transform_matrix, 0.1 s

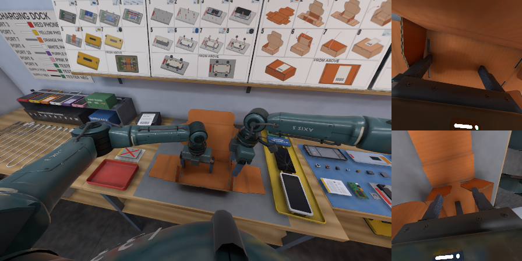R 437 -78 80, -10 14 -98, -99 -4 10, 70. L 441 70 15, 1 0 -100, -2 -100 0, 110. Base. Camera 109 15 513, 75 14 -64, 18 -98 0
right matrix: 0.030 -0.994 -0.102 0.437 -0.989 -0.045 0.143 -0.078 -0.147 0.097 -0.984 0.080; gripper: 0.070
left matrix: 1.000 -0.019 0.012 0.441 -0.019 -1.000 0.004 0.070 0.012 -0.004 -1.000 0.015; gripper: 0.110
base: 0.000 0.000 0.000

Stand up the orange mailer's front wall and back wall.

right matrix: 0.034 -0.997 -0.075 0.441 -0.989 -0.044 0.139 -0.079 -0.142 0.070 -0.987 0.062; gripper: 0.048
left matrix: 1.000 -0.017 0.001 0.440 -0.017 -0.999 0.047 0.073 0.001 -0.047 -0.999 0.003
